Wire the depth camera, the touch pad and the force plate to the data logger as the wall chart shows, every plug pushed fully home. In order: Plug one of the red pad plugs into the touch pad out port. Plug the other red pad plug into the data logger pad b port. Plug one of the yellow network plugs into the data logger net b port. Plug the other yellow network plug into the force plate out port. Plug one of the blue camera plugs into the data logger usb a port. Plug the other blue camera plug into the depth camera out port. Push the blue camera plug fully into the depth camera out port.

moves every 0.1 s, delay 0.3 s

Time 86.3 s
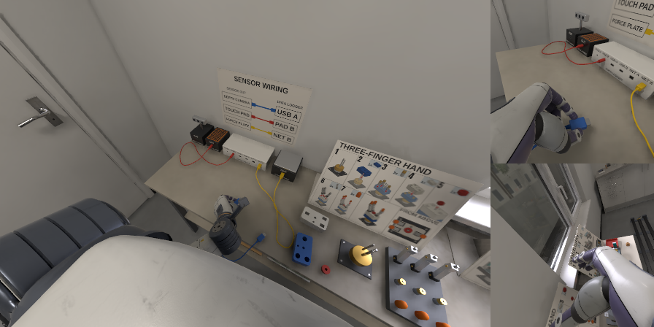C551 R620533282542550576584509447096t515488623i521606624m504606625r487607622l472604602e592480185 L491654333543577548574499433005t515468624i517440625m507456564r491459557l479460552e422629247 E525550

L485500555500492501500t502481493i503519492e515508537
L496504556500493500500t503477492i504522491e523508541
L509508556500494500500t503473489i504526488e531507543
L518511555500495500500t504469486i506530485e536505543
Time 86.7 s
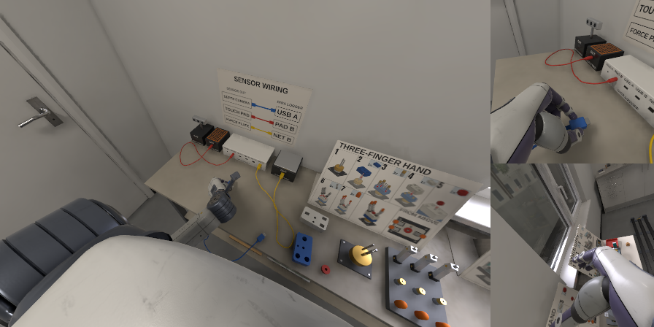C551 R620533282542550576584509447096t515488623i521606624m504606625r487607622l472604602e592480185 L481653354537577553582500443005t516468624i517440625m507455563r490457556l478458551e426631260 E525550

L521510549501496500500t505466483i504534481e535502539
L519509541501497500500t506463480i507537478e530499533
L514507530500497500500t506461479i508538477e523498525
L510505522
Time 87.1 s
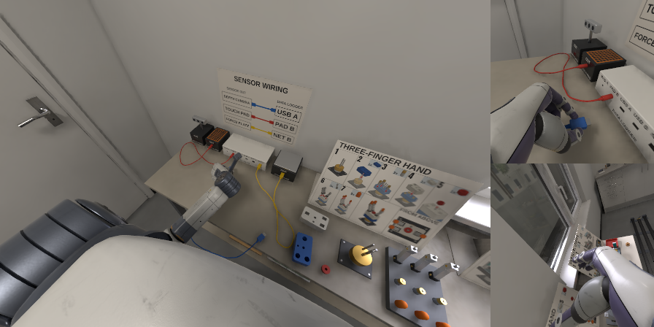C551 R620533282542550576584509447096t515488623i521606624m504606625r487607622l472604602e592480185 L485656376533577555586500449005t515467624i516440625m507455563r490457556l478458550e438633277 E525550

L506503512500499500500
Lt506468485i507533483
L500500500t504475490i505526488m500499498r499499499l500499499
Lt503483494i503518493
